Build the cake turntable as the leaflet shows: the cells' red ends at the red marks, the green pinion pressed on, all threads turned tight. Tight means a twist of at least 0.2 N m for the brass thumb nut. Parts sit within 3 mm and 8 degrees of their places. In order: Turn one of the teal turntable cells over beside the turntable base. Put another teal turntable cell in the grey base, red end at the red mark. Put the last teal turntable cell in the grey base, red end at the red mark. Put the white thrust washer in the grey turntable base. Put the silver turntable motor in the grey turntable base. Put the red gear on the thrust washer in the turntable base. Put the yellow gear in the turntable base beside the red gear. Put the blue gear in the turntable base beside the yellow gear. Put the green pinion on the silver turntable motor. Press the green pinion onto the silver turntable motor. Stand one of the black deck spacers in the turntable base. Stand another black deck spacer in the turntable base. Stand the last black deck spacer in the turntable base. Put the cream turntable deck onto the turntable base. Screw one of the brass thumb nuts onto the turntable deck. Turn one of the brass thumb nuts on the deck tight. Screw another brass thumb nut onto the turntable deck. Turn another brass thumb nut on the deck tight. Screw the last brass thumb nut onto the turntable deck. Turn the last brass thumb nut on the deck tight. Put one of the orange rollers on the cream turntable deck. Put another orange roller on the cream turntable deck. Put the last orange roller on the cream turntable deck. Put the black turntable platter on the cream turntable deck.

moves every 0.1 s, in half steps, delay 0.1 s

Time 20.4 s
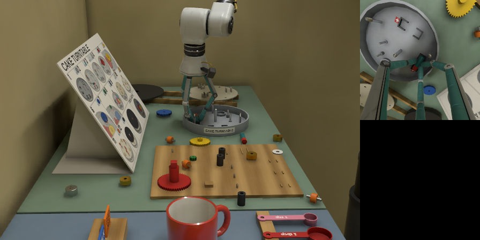C520 R515609551499599512400500495011t500481699i504507697m493507698e564487603

R504464498t500497500i505501500m498501500
R501460498t500499500i505501500m497501500
R501470498t500501500i507502501m494502501
Ri507502502m493502501
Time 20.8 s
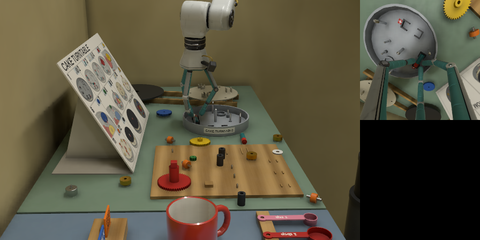C520 R515604551499599512400500495018t500479699i510508697m490508698e565484604

Ri506502502
Rm496501501
hold
Rt500499500i501500500
R502488497
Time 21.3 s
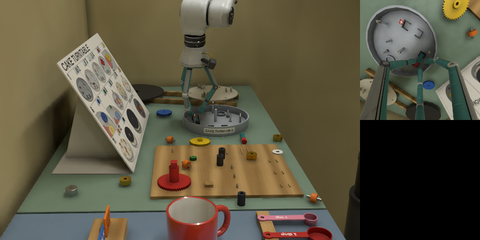C520 R515603551499599512400500495026t500480699i516510699m483510699e565483605

R505472496
R516456482e506470499
R536446461e506458490
R558452437497502501500
